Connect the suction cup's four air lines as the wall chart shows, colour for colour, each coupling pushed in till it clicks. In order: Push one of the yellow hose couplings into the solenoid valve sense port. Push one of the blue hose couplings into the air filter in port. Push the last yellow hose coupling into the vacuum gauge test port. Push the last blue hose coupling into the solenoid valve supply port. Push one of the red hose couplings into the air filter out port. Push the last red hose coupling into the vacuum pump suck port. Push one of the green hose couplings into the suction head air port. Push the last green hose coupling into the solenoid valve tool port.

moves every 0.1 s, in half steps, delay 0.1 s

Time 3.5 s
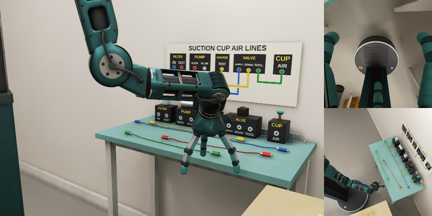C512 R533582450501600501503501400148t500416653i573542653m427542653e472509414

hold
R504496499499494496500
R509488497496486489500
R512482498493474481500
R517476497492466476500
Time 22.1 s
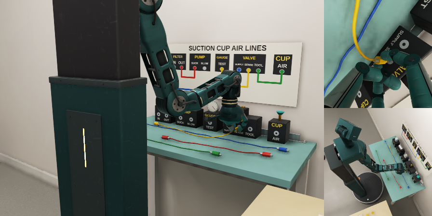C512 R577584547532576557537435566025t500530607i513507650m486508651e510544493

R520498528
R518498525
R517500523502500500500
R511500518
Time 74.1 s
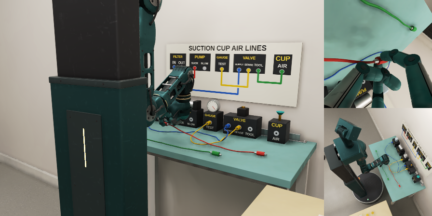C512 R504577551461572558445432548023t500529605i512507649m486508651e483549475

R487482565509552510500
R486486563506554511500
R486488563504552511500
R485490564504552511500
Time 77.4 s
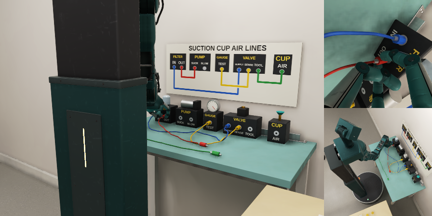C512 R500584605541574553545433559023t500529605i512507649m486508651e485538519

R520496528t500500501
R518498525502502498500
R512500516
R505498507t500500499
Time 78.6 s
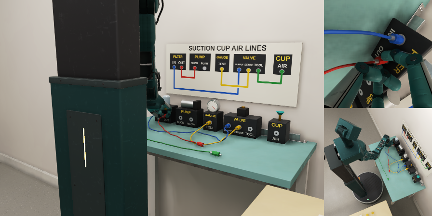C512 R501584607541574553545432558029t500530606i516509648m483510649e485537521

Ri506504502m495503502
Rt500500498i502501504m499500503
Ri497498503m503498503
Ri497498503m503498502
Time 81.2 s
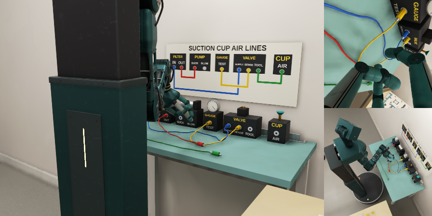C512 R529573547568574496568436464035t500530607i521512653m479512653e487549485

R537518433495542505500
R531516446495536503500
R526514454495530503500
R520510465498522502500
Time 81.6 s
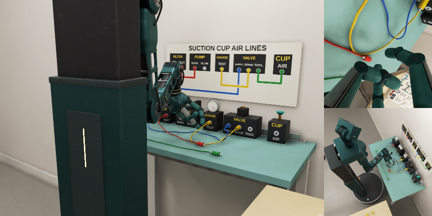C512 R536577533560575474557437448035t500530607i521512653m479512653e487549483

R514508474500516500500
R508504487500508500500
hold
R500500500
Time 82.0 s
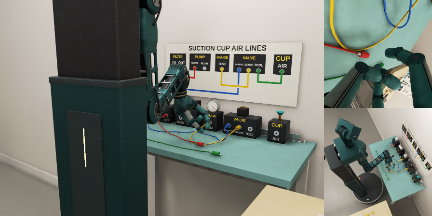C512 R539579528557576468552437443035t500530607i521512653m479512653e487549482

R500500500
R500500498500502500500
R501506492498508502500
R500514486495514503500
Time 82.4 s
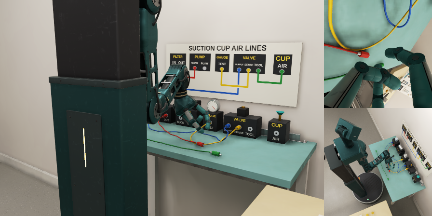C512 R539579527556576467552437442035t500529607i521512653m479512653e487549482

R500520478491518507500
R500524474490520509500
R500532476489520508500
R501538482489516508500
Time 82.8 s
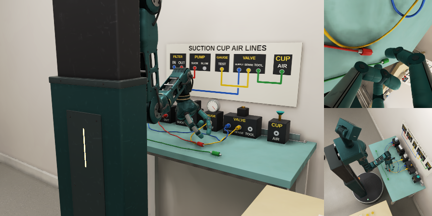C512 R539584522546576454546435439035t500530607i521512653m479512653e488549483

R499540494489508506500
R495536503493502505500
R490524513498500502500
R487512518
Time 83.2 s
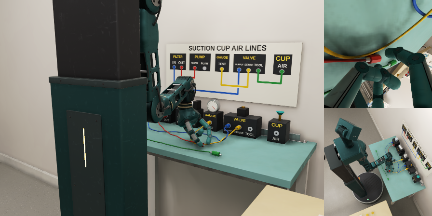C512 R537592522541574447546433442035t500530607i521512653m479512653e489549485

R487504518500500500500
R490502513
R495500507
hold
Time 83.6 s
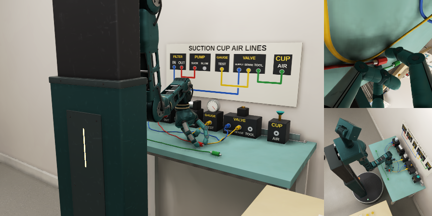C512 R535592524542574447546433442035t500530607i521512653m479512653e490548487

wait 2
R498500502
R495500503
R497500504
hold
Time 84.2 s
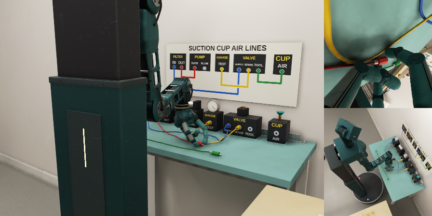C512 R535592525542574447546433442035t500530607i521512653m479512653e490548487

hold
hold
Ri491495500m508495500
Ri483490492m517490492
Ri482490491m518490491
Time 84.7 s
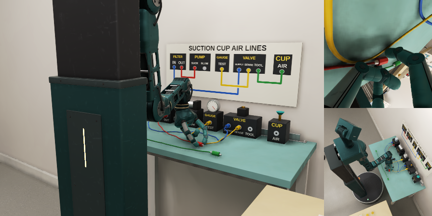C512 R535592525542574447546433442032t500530607i518511653m481511653e490548487

Ri488493493m511493493
Rm509494495
Rm509494495
Rm509494495
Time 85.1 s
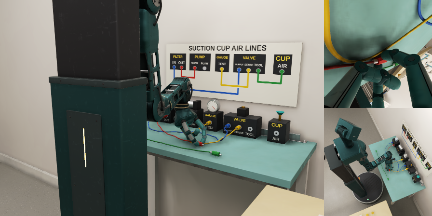C512 R535592525542574447546433442024t500530607i514508651m486508651e490548487

Ri491494495m509494495
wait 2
R500484500504500499500
R498464502509498497500
R494448509513490492500
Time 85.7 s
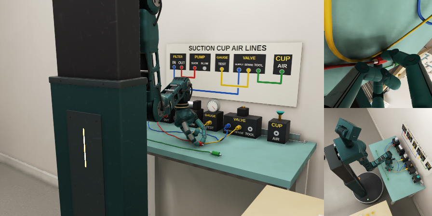C512 R535591525542575448545433441024t500530607i514508651m486508651e489548487

R489442520518480491500
R485448532516468490500
R481462543512460490500
R479474551508454491500
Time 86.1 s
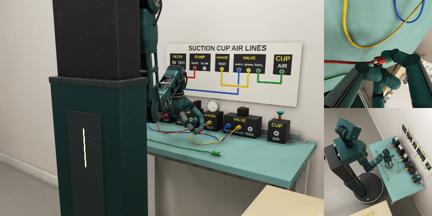C512 R533579531555577467552438442024t500529607i514508651m486508651e487549483

R479482553505452493500
R479486553501450492500
R477490553499450494500
R479490553499450494500
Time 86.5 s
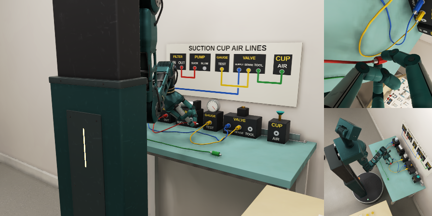C512 R528575543567574491566435461024t500530607i514508651m486508651e486549484

R479492555499450494500
R479492555499452492500
R479494553497452491500
R481496554495450493500
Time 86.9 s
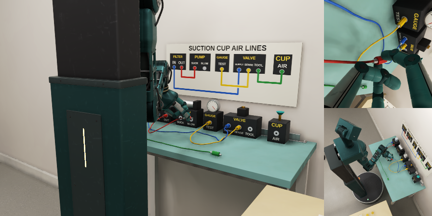C512 R524573555570570515572431487024t500529607i514508651m486508651e486549486

R481498554495452493500
R481500554495452493500
R481500552495452493500
R481502552493452495500
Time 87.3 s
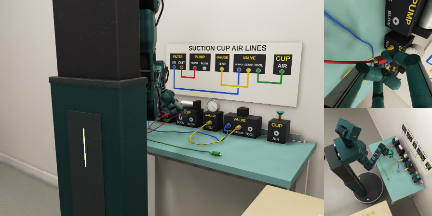C512 R520572566565567534568428512024t500530607i514508651m486508651e486548489

R481502552493452495500
R484502548495456495500
R487502544495460495500
R488504539497466495500
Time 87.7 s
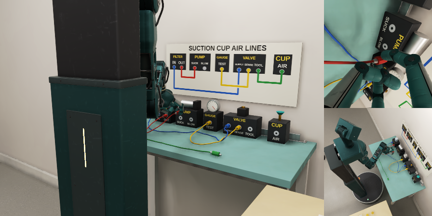C512 R516573577553567552556426538024t500530607i514508651m486508651e487547494

R489502531499470496500
R492502523498478498500
R495500517496484499500
hold
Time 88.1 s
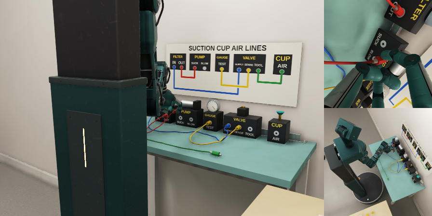C512 R513574585542567561544426551024t500530607i514508651m486508651e488546499

R499500504
hold
R500500500500500500500
Ri490494499m510494498
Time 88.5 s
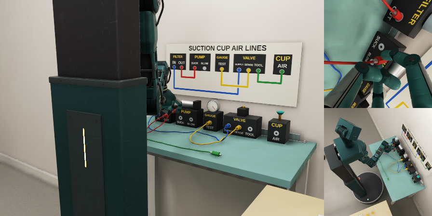C512 R513574586540568562543427553024t500530607i514508651m486508651e488546499

Ri483490489m517490489
hold
hold
Rt500500499
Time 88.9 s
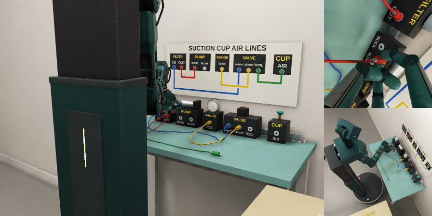C512 R513574586540568562542427553023t500529607i513508651m487507650e488546499

Rm515491490
hold
hold
hold
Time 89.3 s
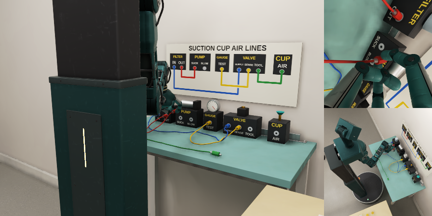C512 R513574586540568562542427553023t500529606i513508651m487507650e488546499

hold
hold
R500510502496500499500
R502522502494498501500
R503530505492498501500
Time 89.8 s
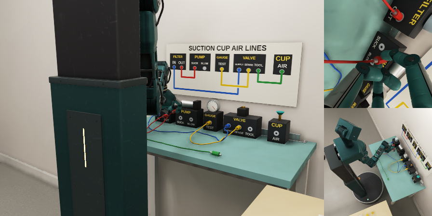C512 R513575586540569560542427554023t500530606i513508651m487507650e488546500

R505534505492498501500
R505532507492498501500
R505528509494500501500
R506518511496500501500
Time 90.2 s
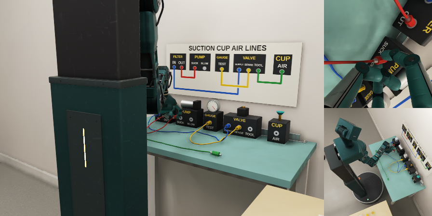C512 R514582587539572557542431559023t500530606i513508651m487507650e489545502

R510508514
R515502521498500500500
R518502525
R522500528
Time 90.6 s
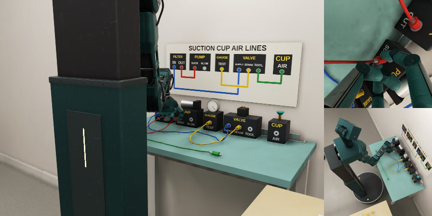C512 R516584591539574555542432560023t500529606i513508651m487507650e490544507

R522500528
R518496525
R518498525
R516498525
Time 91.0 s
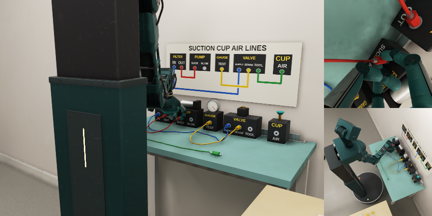C512 R518584594539574555542433561023t500530606i513508650m488507649e491542511

R511500518t500500501
R503498507
R498498498
R498500498
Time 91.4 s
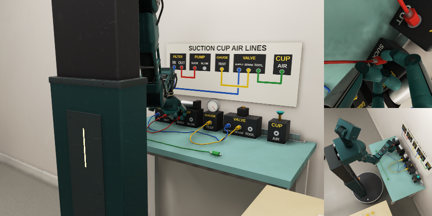C512 R519584595539574555542433561023t500529607i513508650m488507649e491542510

Rt500500498
hold
hold
Ri508505498m492505498
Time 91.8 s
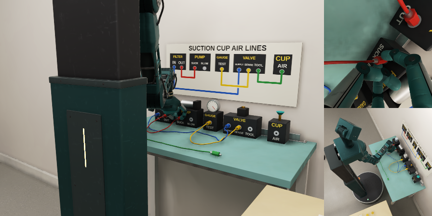C512 R519584594539574555542432560023t500530605i514508650m488507649e491542510

hold
R500498500t500500501i508505498m492505498
Ri508505501m491505501
Rt500500502i502501503m497502504
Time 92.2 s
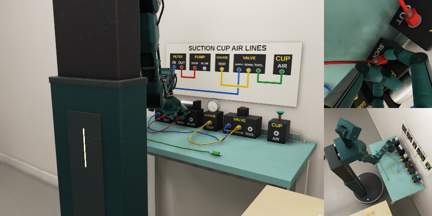C512 R519584594539574555542432560035t500530605i521512648m480511647e491542510

Rt500500501i499499503m501500503
Ri496498503m503498503
Ri493496502m506496502
Ri493496502m502499503
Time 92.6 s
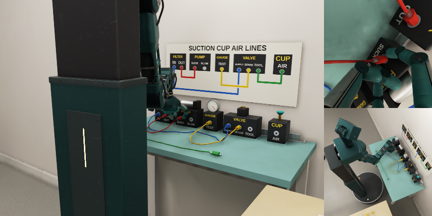C512 R519584594539574555542432560035t500530606i521512652m479512651e491542510

Ri496497501
Ri501501500m498501501
Ri504502499m495503500
hold
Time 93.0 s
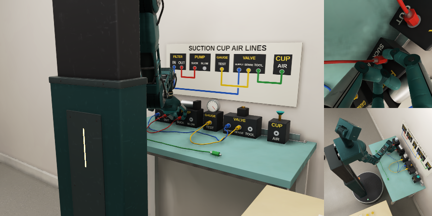C512 R519584594539574555542432560031t500530607i517510653m482511653e491542510

R500500500m494503500
Rm494503501
Rm495503502
Rm497501503
Rm501499503
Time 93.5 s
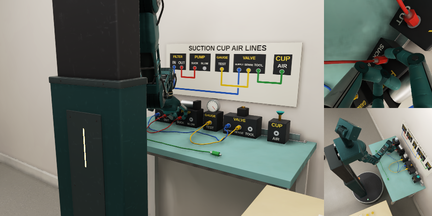C512 R518584594539574555542432560035t500530606i520512652m478513652e491543510

Rm504498502
Rm504498502
Rm503498500
Rm500500499
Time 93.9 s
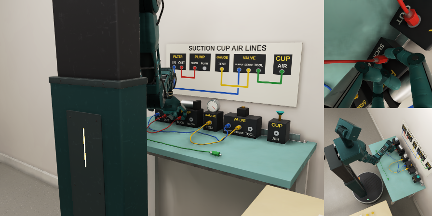C512 R519584594539574555542432560032t500530606i520512652m483510654e491543510

Rm496502498
Rm493504498
Rm497502499
Rm498501500
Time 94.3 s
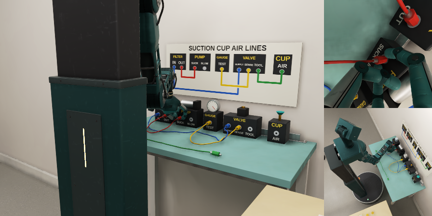C512 R519584594539574555542432560034t500530606i520511652m480512652e491542510

Rm499501501
Rm499501502
hold
Rm499501503
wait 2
Rm498501500
Rm497502499
Rm496502497
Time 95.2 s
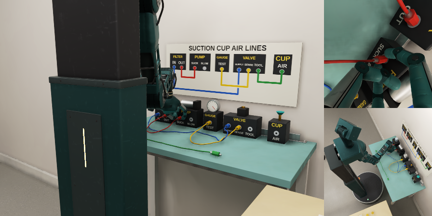C512 R519584594539574555542432560034t500530606i520511652m481511653e491543510

Rm495503497
Rm496502498
Rm498501500
R500498498m501500503
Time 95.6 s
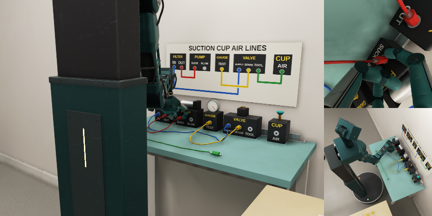C512 R519584594539574555542432560036t500530606i520511652m477513650e491542510

R495482491m508496502
R493464481502504500500m508495501
R497458457508514499500m504497501
R505460434516526499500m499501500
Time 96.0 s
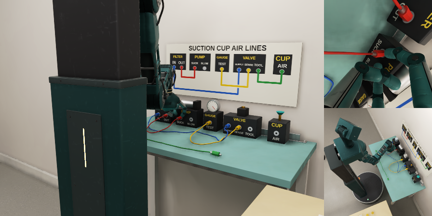C512 R518578590542572556545431557031t500530606i520512652m484509652e490544506

R516470413516538499500m496502500
R524480405514548500500
R527488399512552502500
R529492399512552504500
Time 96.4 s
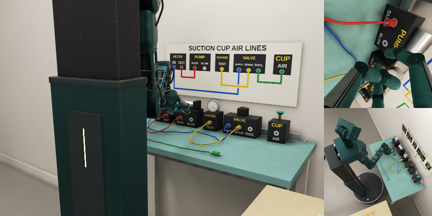C512 R523573570558566547559426532034t500530606i520512652m480511652e487548490

R529494399509552506500
R529496397507554505500
R531498398505554505500
R533500400506552503500
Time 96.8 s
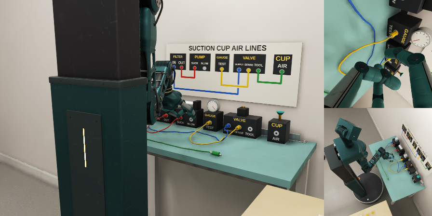C512 R529572550569567529568427505034t500530606i520512652m480512652e485549479

R534502406503552505500
R535506410499552506500
R539510409497554506500
R537516409497552506500
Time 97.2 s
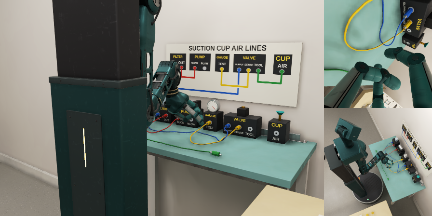C512 R537573526572570499567431474034t500530607i520512652m480512652e481549470

R532518414495548505500
R527518419493542505500
R522516431493534503500
R514514441495528503500
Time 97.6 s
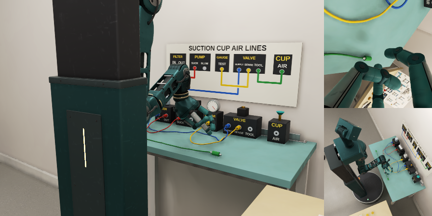C512 R543577509565572475559432457034t500530606i520512652m480512652e477548469

R506508452498520502500
R498506463500512500500
R497502481500506500500
hold
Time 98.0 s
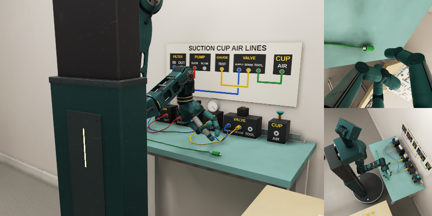C512 R544578500561573468555432451034t500530606i520512652m480512652e474548467

R500500500
hold
R502502500
R510512504495502503500
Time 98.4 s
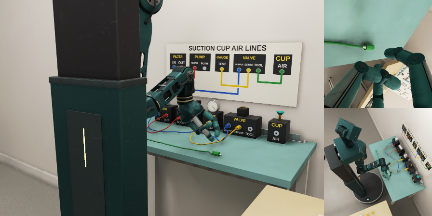C512 R544578500561572467555432451034t500530606i520512652m480512652e474548467

R515524505493502507500
R516536499490502511500
R510544491490502511500
R502542490493502507500
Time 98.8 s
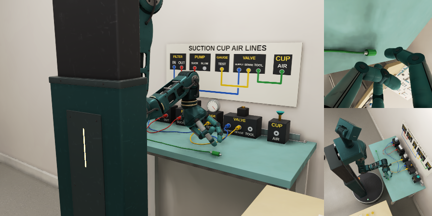C512 R546584500556574462558432454034t500530606i520512652m480512652e477548471

R497536491495500503500
R493528493
R493518493500500502500
R494508497
